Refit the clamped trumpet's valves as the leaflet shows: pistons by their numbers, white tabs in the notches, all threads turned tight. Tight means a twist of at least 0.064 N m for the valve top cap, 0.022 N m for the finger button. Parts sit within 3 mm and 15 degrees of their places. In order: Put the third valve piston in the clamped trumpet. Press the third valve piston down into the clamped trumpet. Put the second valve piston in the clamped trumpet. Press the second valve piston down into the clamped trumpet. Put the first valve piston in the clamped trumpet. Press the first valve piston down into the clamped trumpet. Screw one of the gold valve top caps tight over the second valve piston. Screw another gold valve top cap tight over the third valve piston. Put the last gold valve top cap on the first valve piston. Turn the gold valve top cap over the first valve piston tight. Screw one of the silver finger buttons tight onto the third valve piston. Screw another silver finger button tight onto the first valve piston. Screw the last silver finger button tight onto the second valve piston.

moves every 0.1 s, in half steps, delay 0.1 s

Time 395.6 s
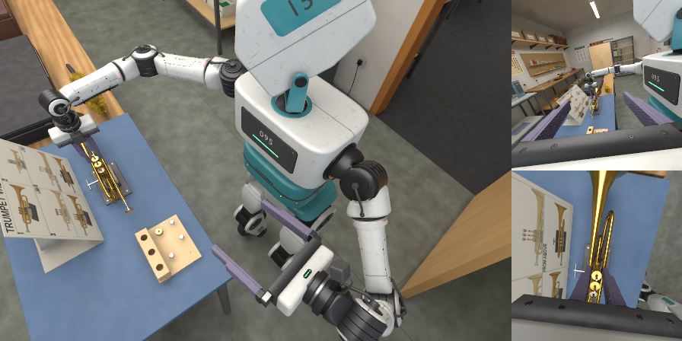C556 R365719402501600501581499559027e417652455 L499636307427513567568506573128e586690279

R515498496
R493500529
R475500546
R474502532
R485502504
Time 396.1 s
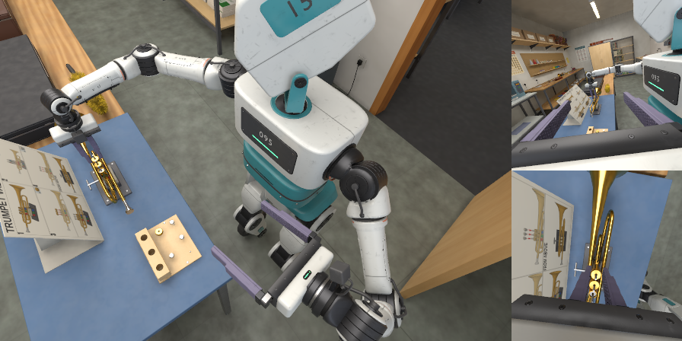C556 R364718404500600499581501559027e418652457 L498636307427513567568506573128e586690279

R507500471
R525500456e494494487
R526500468
R515498496
R493500529
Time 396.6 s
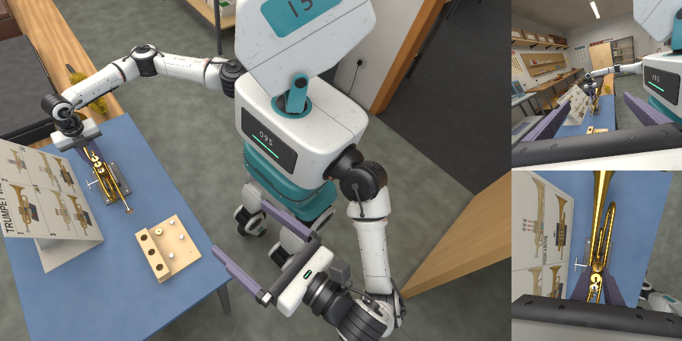C556 R368719399500600500581500559026e417651455 L499637307427513567568506573128e586690279

R475500546
R474500532
R485500504
R507500471
R525500456
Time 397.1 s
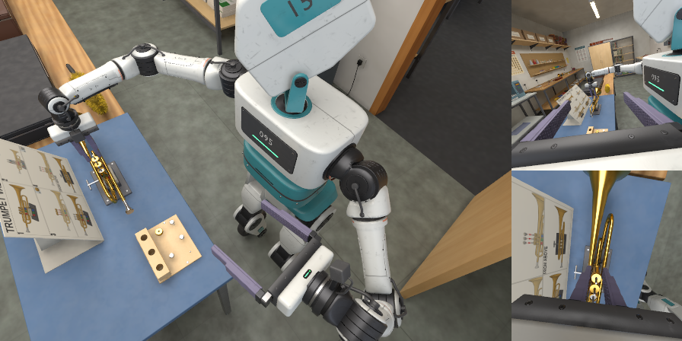C556 R363718404500600500581499559027e418651456 L499636307427513567568506573128e586690279

R526500468
R515500496
R493500529
R475500546
R474502534
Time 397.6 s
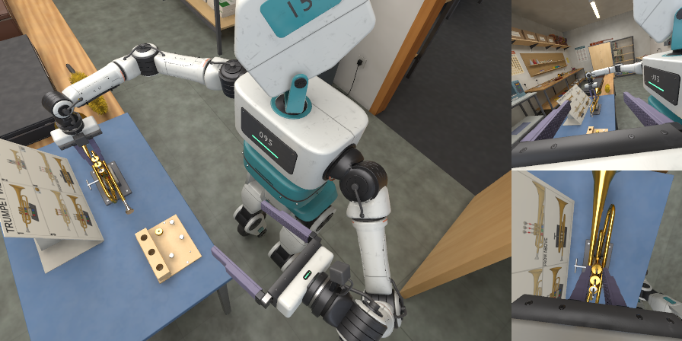C556 R366718402499600499580501559027e418651456 L498637307427513567568506573128e586690279

R483502507
R505500474
R525498456
R528498465
R519500493
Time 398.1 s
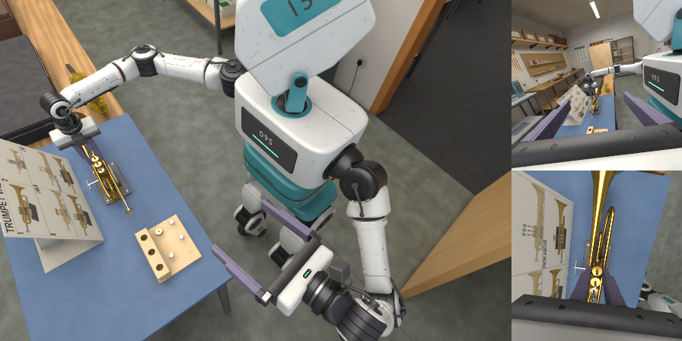C556 R367719400500600501581499559027e417652455 L498636307427513567568506573128e586690279

R493500529
R473500547
R472502535
R482502509
R499500490
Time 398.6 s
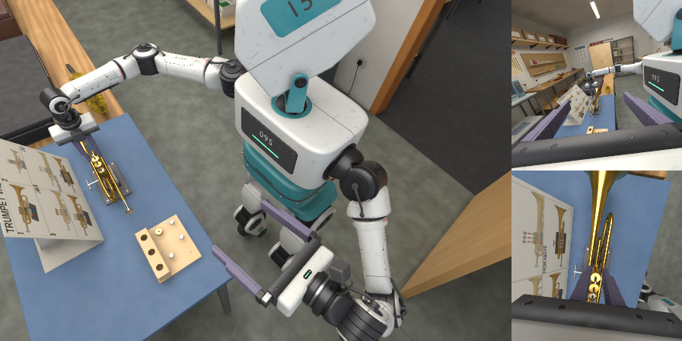C556 R363719405500600500581500559026e418652457 L499636307427513567568506573128e586690279

R513498486
R513498486
hold
hold
hold
R500500500500500500474
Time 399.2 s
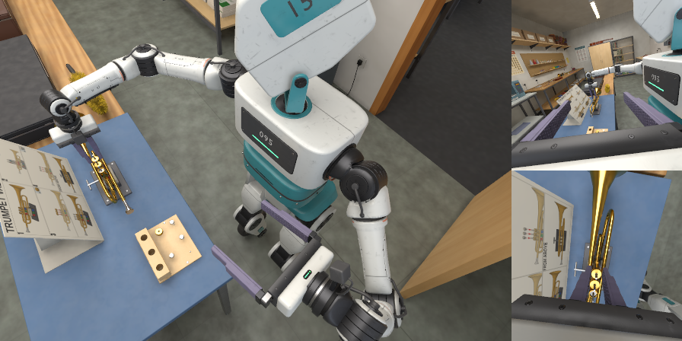C556 R365718402500600500581500559026e418652456 L499636307427513567568506573128e586690279

hold
hold
hold
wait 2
R502500499500518500500
R502500499500552500500
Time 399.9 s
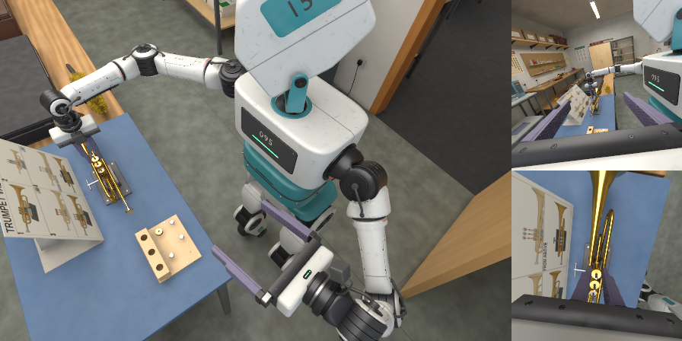C556 R365718402500600500581500559025e418652456 L499636307427513567568506573128e586690279

R502500501500556500500
R501500502500530500500
hold
R500500500500504500500
hold
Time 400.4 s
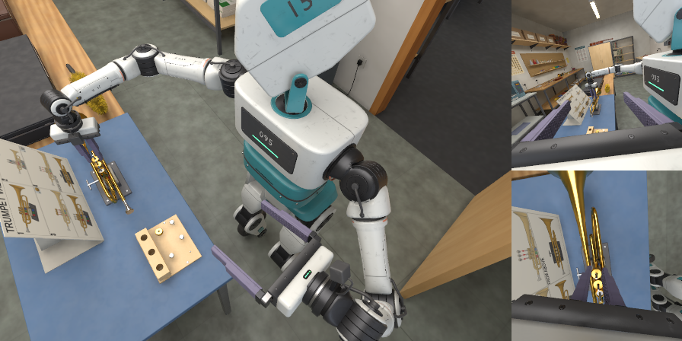C556 R365718402500600500595500533025e418652456 L499636307427513567568506573128e586690279

hold
R500500500500502500510
R500500500500502500508
hold
hold
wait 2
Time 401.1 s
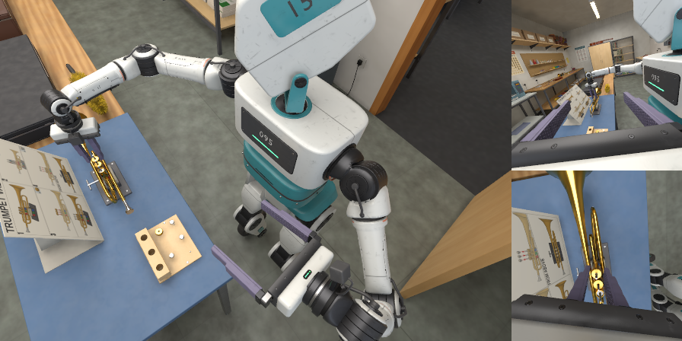C556 R365718403500600500595500532032e418652456 L499636307427513567568506573128e586690279

hold
hold
R500476500
R502452499500498500503
R512444491500494500500
R525450477500488500500
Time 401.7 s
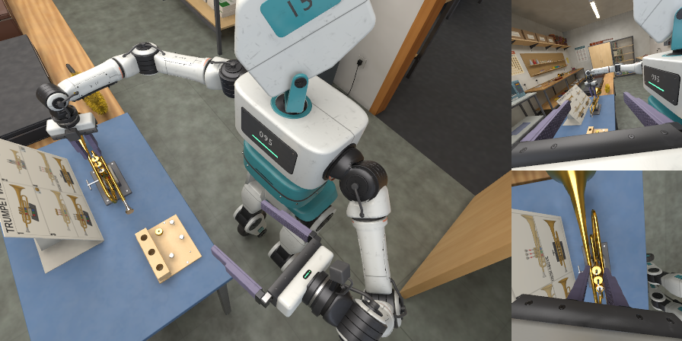C556 R366712402500600500595500533032e418650456 L499636307427513567568506573128e586690279

R543468459500478500500
R559488444500468500500e495492491
R567500436499464498500
R569502435499464498500
R568500438500464500500
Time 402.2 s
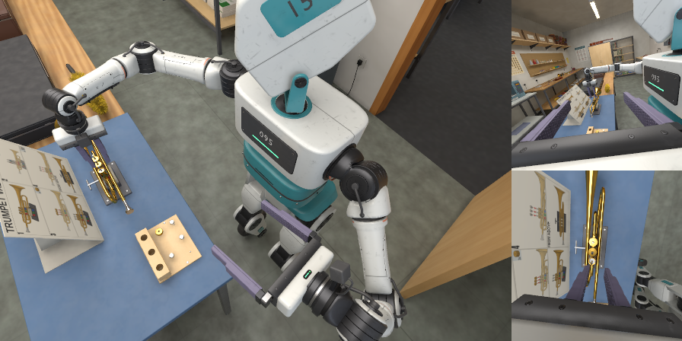C556 R380706388500600500583500556035e417648454 L499636307427513567568506573128e586690279

R567500436500464500500
R567500436499464498500
R569500435499464498500
R570500437499464498500
R568502438500464500500
